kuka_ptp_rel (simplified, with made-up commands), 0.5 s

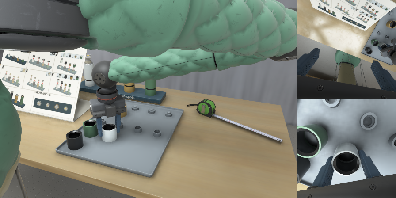R joints 77 47 -108 124 66 -73 49, 561 -148 37, 0 0 -100, 55 -84 0, 51. L joints 107 50 -88 122 -73 97 -107, 619 173 482, 0 0 -100, 0 -100 0, 110. Torso joints 814. Camera -150 -400 511, 89 14 -43, 16 -99 1

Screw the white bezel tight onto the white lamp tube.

R: PTP_REL {A1 0.98, A2 0.47, A3 0.81, A4 1.05, A5 1.29, A6 -1.06, A7 -0.04}
R: GRIP(40.5)
